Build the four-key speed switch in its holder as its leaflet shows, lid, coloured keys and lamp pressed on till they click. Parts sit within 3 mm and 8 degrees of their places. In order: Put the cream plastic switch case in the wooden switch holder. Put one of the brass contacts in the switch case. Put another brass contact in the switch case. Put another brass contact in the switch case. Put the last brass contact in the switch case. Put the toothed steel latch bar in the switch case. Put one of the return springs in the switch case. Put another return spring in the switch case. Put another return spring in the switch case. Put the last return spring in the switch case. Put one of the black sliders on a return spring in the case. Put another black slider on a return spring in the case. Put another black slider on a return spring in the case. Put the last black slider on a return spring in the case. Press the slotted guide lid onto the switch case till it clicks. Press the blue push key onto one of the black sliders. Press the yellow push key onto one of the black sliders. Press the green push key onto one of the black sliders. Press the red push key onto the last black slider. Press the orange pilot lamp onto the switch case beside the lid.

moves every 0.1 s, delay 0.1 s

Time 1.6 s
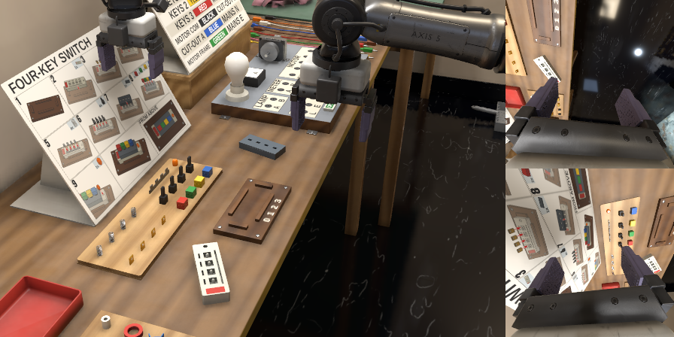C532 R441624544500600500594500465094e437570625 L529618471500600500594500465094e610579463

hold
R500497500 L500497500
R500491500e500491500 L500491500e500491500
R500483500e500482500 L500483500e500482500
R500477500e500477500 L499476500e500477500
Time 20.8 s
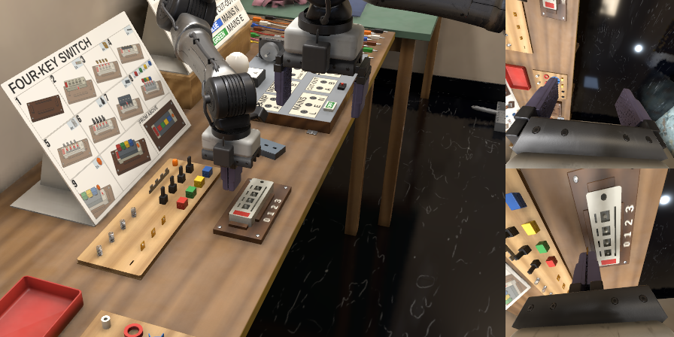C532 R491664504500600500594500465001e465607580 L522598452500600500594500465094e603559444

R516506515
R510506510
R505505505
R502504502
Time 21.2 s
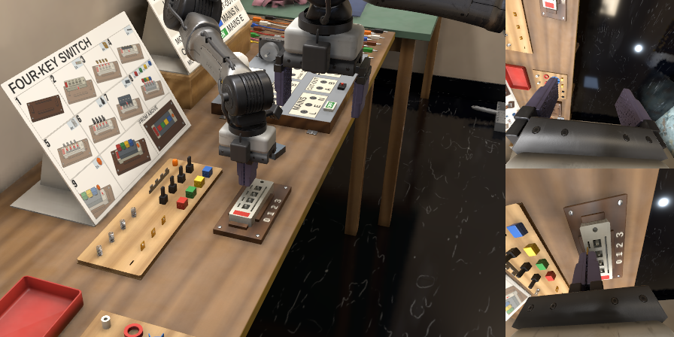C532 R497667511500600500594500465001e467608586 L522598452500600500594500465094e603559444

hold
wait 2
R500500500
R500502500
R500503500
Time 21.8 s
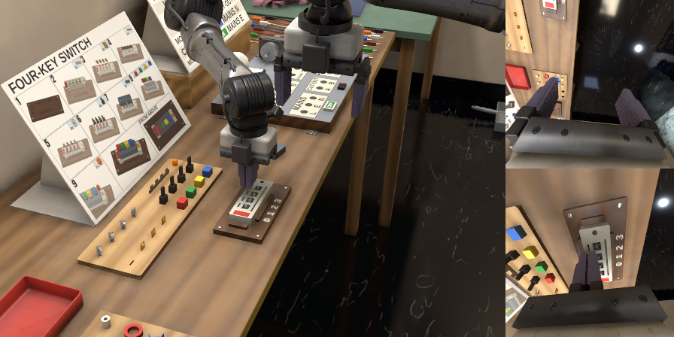C532 R497667511500600500594500465001e468608586 L522598452500600500594500465094e603559444

R500504500
R500505500
R500505500
R500505500
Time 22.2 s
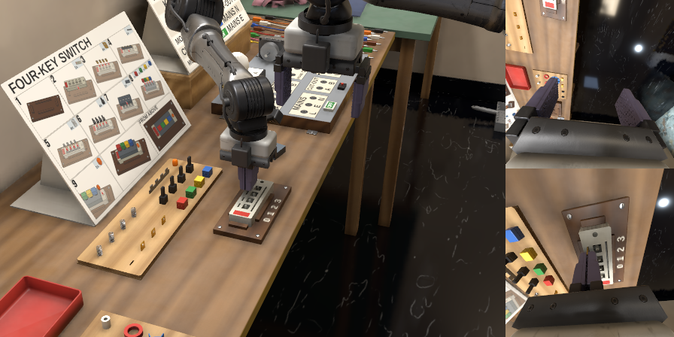C532 R497669511500600500594500465001e468608586 L522598452500600500594500465094e603559444

R500505500
R500504500
hold
hold
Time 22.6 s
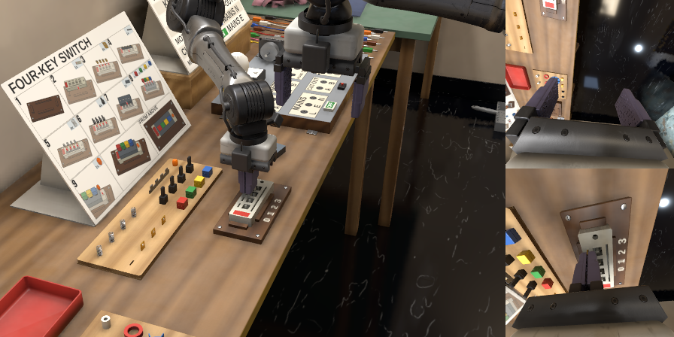C532 R497671511500600500594500465001e469609586 L522598452500600500594500465094e603559444

R500500500500500500510
R500500500500500500508
hold
hold
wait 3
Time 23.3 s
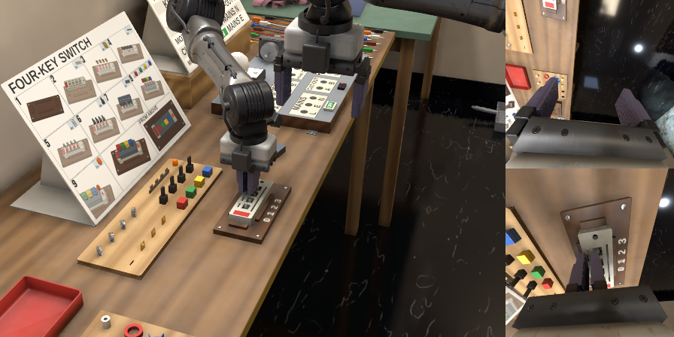C532 R497671511500600500594500465007e469609586 L522598452500600500594500465094e603559444

R500497500
R499492499
R494488494
R486488488500500500503
R477492480
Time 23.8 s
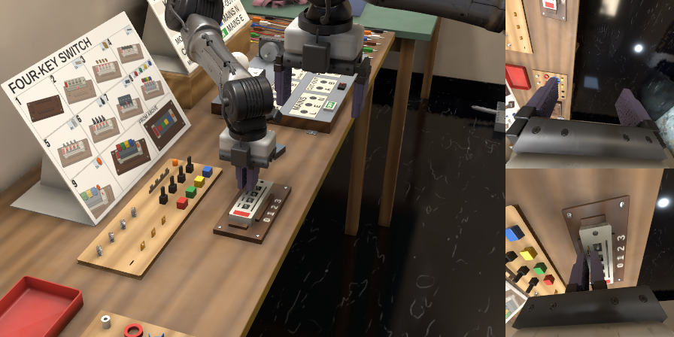C532 R496668510500600500594500465007e468608585 L522598452500600500594500465094e603559444

R470496474
R467498471
R466499470
R465500471
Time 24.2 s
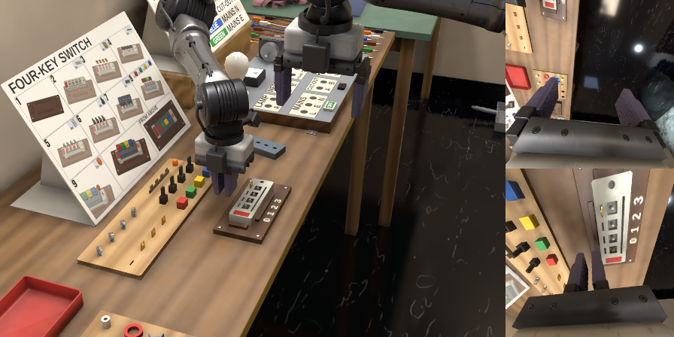C532 R483666498500600500594500465010e463606575 L522598452500600500594500465094e603559444

R466500471
R466500471
R467500471
R467500471
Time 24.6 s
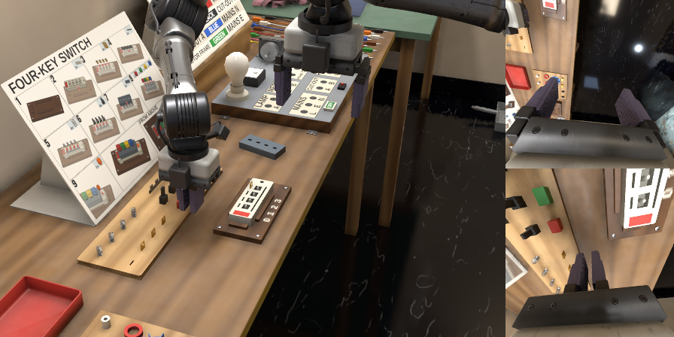C532 R468666486500600500594500465010e460604564 L522598452500600500594500465094e603559444

R468500472
R470501475
R475503478
R481505483
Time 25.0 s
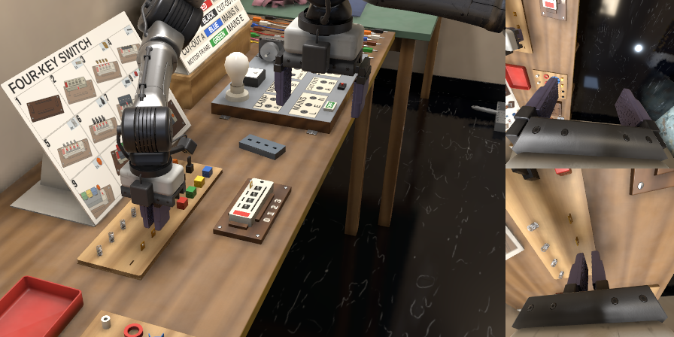C532 R456666475500600500594500465010e459602555 L522598452500600500594500465094e603559444

R487506489
R493506495
R497504498
R499502499
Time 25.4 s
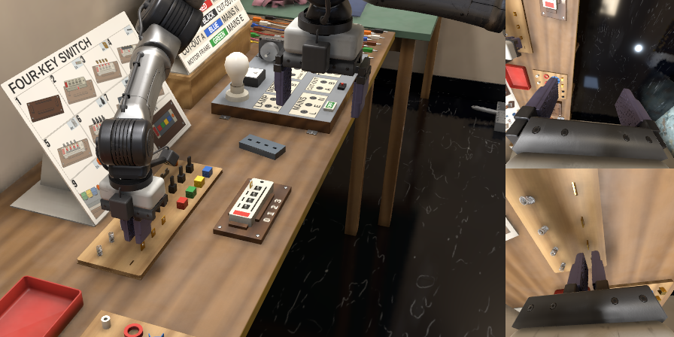C532 R450669470500600500594500465010e460601548 L522598452500600500594500465094e603559444

hold
hold
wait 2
R500503501
R500505500
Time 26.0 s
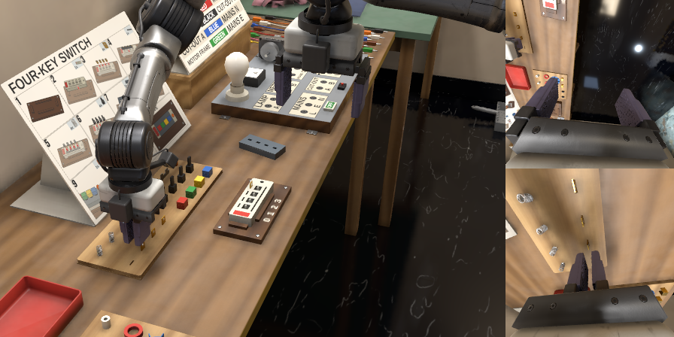C532 R449669470500600500594500465010e460601548 L522598452500600500594500465094e603559444

R501509500
R500511500
R500511500
R500509500
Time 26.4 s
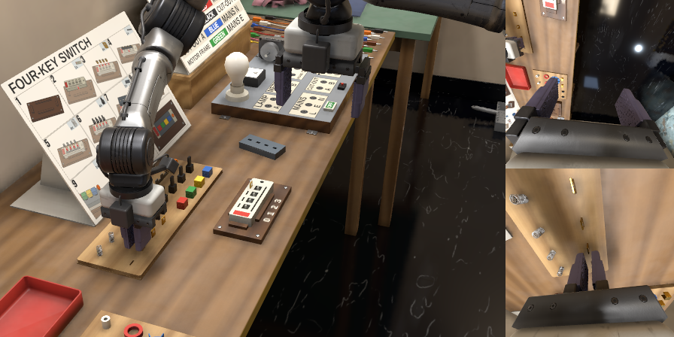C532 R449673470500600500594500465010e462601547 L522598452500600500594500465094e603559444

R500507500
R500504500
R500502500
hold
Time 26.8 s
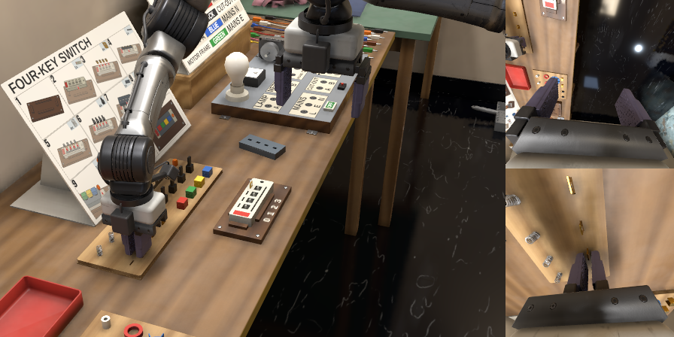C532 R450676470500600500594500465010e463602546 L522598452500600500594500465094e603559444

hold
R500500500500500500490
hold
hold
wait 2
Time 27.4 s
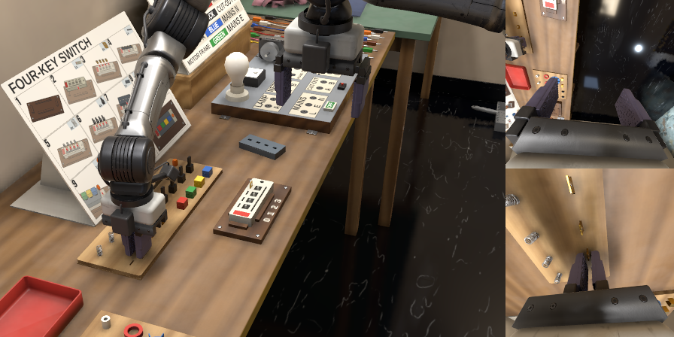C532 R449676470500600500594500465003e463602546 L522598452500600500594500465094e603559444

hold
hold
hold
R500496500
R500492500
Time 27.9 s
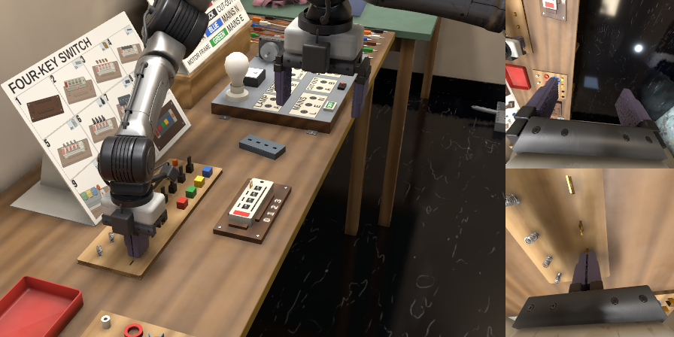C532 R449676470500600500594500465001e463602546 L522598452500600500594500465094e603559444

R500486501
R501481501
R504478503
R508479506
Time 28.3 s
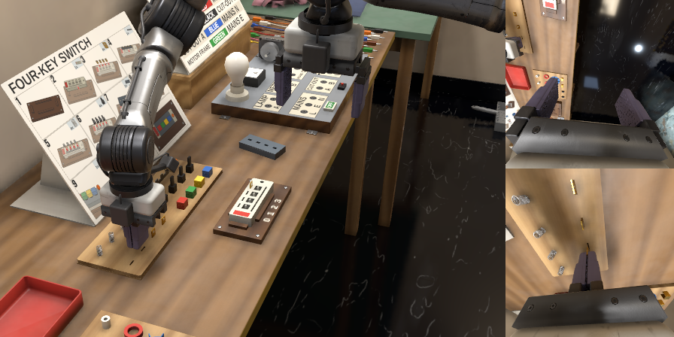C532 R450669470500600500594500465001e460601549 L522598452500600500594500465094e603559444

R516484512
R524489518e495502522
R531494525
R536498529
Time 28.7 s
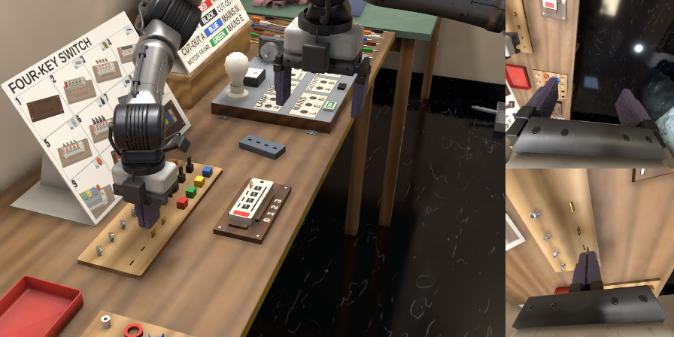C532 R456663475500600500594500465001e458601555 L522598452500600500594500465094e603559444

R539501531
R540501530
R539500530
R538500530
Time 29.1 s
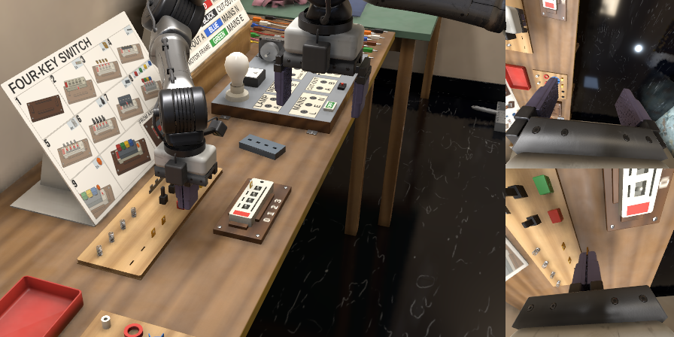C532 R472662488500600500594500465001e460604568 L522598452500600500594500465094e603559444

R537502529
R534503526
R528505521
R521507516
